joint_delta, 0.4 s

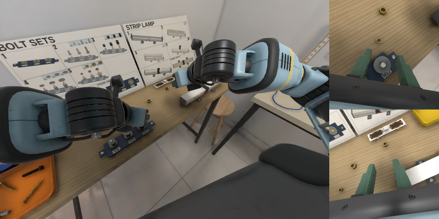R joints 118 54 -72 128 -128 84 67, 565 -212 917, 71 6 -70, 8 -100 -1, 33. L joints 121 23 -83 122 -124 79 68, 489 -26 868, 50 -36 -79, -54 -84 4, 48. Torso joints 280. Base. Head -20 48. Camera 225 -26 1179, 63 -23 -74, -34 -94 0

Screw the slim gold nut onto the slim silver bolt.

R500500500500501500500500 L521377530207740613543500 B500500500
